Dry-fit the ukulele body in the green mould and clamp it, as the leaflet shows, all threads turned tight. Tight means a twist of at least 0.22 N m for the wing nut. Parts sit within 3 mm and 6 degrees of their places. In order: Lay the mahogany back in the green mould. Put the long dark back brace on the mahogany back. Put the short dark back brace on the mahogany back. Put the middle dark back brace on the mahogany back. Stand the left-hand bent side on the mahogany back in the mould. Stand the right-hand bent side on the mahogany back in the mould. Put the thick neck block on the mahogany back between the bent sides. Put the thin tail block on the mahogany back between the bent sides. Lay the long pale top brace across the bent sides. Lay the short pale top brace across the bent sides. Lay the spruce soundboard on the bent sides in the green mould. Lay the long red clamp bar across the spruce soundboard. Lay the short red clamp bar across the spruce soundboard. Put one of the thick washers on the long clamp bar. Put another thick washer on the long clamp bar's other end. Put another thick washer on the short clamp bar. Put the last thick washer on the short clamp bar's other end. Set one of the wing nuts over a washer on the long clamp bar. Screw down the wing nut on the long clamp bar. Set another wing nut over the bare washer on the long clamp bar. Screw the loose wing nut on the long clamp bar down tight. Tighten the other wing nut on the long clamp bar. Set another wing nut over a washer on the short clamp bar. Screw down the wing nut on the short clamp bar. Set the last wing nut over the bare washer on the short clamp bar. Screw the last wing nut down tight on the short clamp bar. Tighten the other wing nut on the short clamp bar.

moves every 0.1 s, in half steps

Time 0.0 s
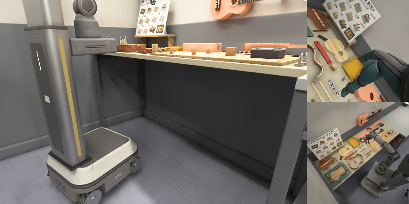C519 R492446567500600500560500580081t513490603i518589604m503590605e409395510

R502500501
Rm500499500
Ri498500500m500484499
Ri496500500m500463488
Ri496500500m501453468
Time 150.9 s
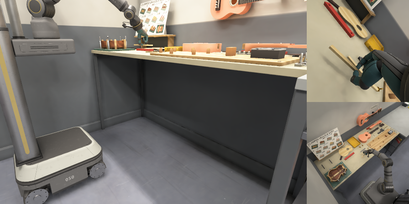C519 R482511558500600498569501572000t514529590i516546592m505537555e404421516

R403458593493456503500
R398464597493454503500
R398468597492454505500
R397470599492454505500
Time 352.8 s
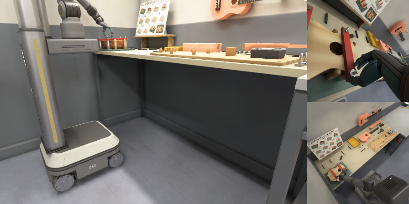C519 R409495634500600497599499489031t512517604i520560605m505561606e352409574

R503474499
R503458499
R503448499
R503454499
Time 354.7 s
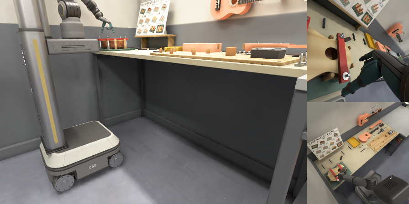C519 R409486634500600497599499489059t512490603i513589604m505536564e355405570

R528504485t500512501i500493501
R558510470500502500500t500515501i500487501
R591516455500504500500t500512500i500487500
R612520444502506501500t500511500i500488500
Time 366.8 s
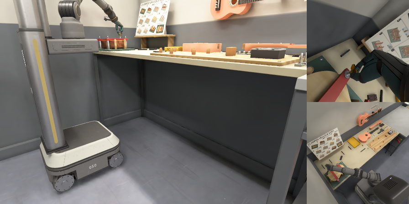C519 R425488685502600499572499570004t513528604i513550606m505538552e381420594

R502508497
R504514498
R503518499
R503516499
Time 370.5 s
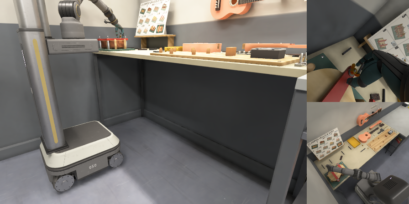C519 R425494685503600499572499569026t513513605i513566605m505537563e381421595

R497488458
R487494449
R472498450
R460498466
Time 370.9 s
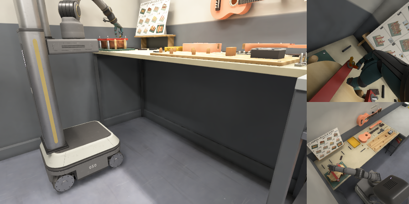C519 R423492678500600500572499569026t513513605i513566605m505537563e379415590

R456500487
R459500510i500496500
R466500528i501494500
R481500542i501493500
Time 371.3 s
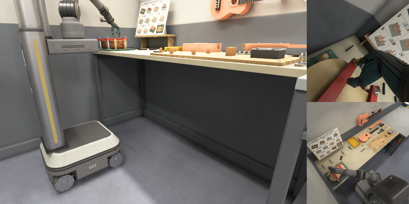C519 R417492678500600500573500569028t513513605i511569605m505537563e376414589

R499500547
R515500544i503494500
R535502531i502499500
R545502511i501502500
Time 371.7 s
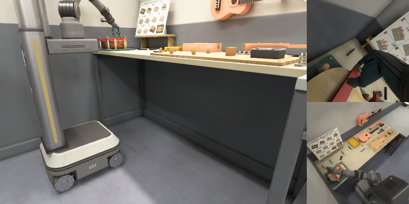C519 R418492684500600500572500569023t513513605i514559605m505537563e378419593

R548502490i500505500
R540500473i499506500
R528500459i499507501
R511500452
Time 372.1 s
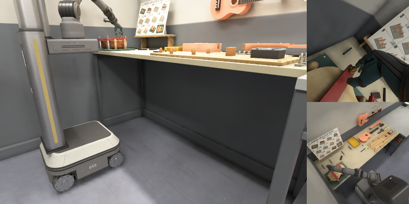C519 R424492682500600500572500569025t513513605i514565605m505537563e381418592

R492498453i498503500
R473498464
R459500479
R454500498i500496500
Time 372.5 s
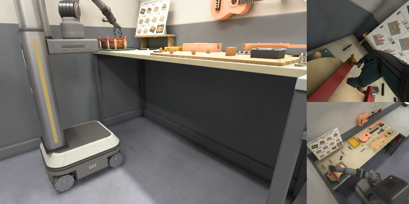C519 R421492676500600500572499569029t513513605i512571605m505537563e378414588

R459500517i500494500
R470500533i501493500
R484500544i502493500
R502500546i502493500
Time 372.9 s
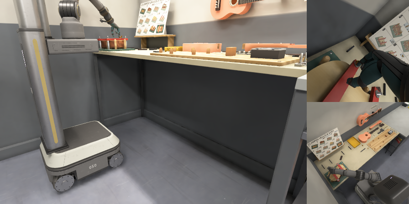C519 R416492679500600500573500569026t513513605i511566605m505537563e376416590

R519500542i502496500
R538500526
R549500509i501503500
R548500487i500505500
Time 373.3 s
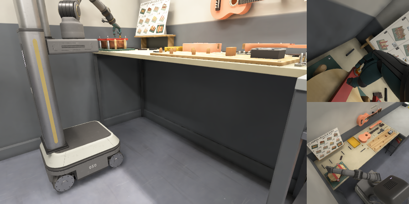C519 R420492685500600500572500569023t513513605i514560605m505537563e379420594

R539500470i500506501
R524500458i499506501
R506500452i499505500
R486500454i499503500
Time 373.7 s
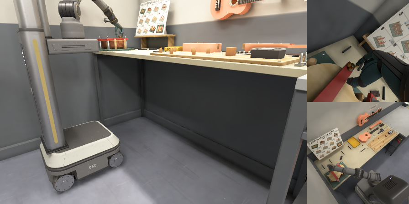C519 R424492680500600500572500569027t513513605i514568606m505537563e380417591

R467498466i499500500
R459498482i499497500
R454500502
R461500521i500493500
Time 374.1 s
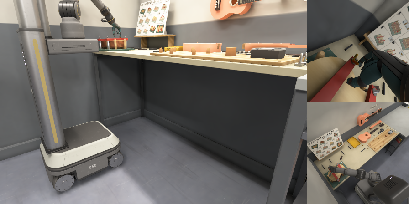C519 R419493676500600500572500569029t513513605i512571605m505537563e377414588

R471500536i500492500
R487500544i501492499
R504500547i502493499
R525500539
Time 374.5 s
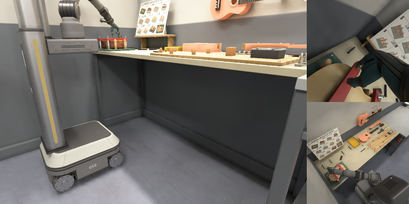C519 R416492682500600500572500569024t513513605i512561604m505537563e376418592

R542500524i501501501
R547500503i501504501
R548500483i500506501
R536500468i500507501
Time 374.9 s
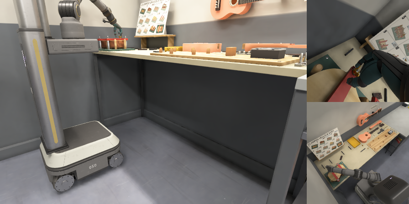C519 R422493684500600500572500569023t513513605i514560605m505537563e380420594

R522500457
R502500452i499505500
R482498456
R466498467i498500500
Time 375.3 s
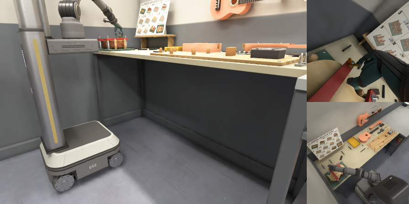C519 R424493678500600500572500569028t513513605i514569606m505537563e380415590

R457500485i499497500
R456500506i499494500
R462500524i500493500
R474500538i501492500
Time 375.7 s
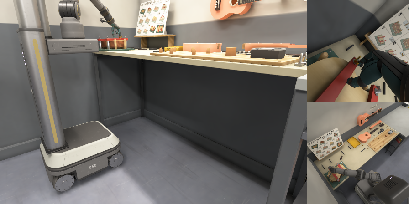C519 R417493677500600500573500569028t513513605i511570605m505537563e376415589

R490500546i502492499
R509500546
R529500537i502498500
R542502519
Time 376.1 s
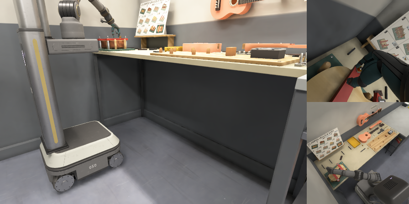C519 R417493684500600500572500569023t513513605i513560604m505537563e377419593

R548500499i501504501
R545500481i500506501
R534500464i499507501
R517500457i499507500
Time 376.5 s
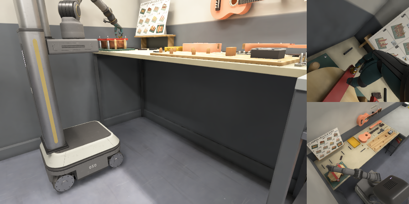C519 R423493683500600500572500570025t513513605i514563605m505537563e381419593

R501500456i498505500
R490498466
R489498479
Ri499496500
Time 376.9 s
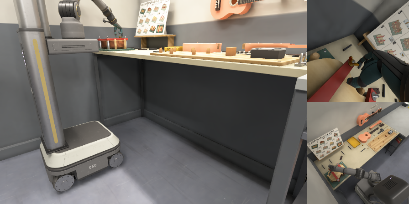C519 R423493677500600500572499569029t513513605i513571605m505537563e379415590

Ri499495500
Ri500493500
Ri500493500
Ri501493499
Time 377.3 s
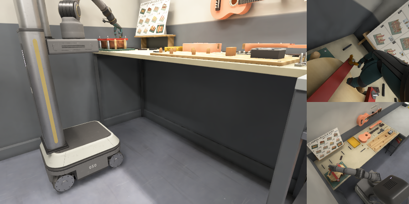C519 R423493677500600500572500569028t513513605i512569606m505537563e379415589

R503498499i501493499
R506498506i501493499
R510492511
R510482511i500495500
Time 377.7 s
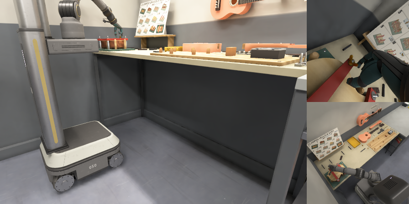C519 R424493678500600500572500569025t513513605i513564605m505537563e380416590

R507468507
R506458501i500499500
R503458499i500503500
R503470499
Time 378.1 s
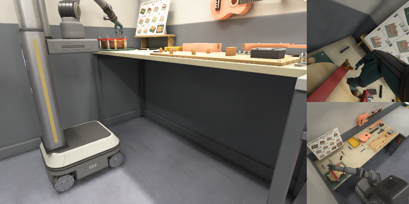C519 R424487679500600500572500569024t513513605i513562605m505537563e381415589

R501484498i500503501
hold
Ri500501500
hold
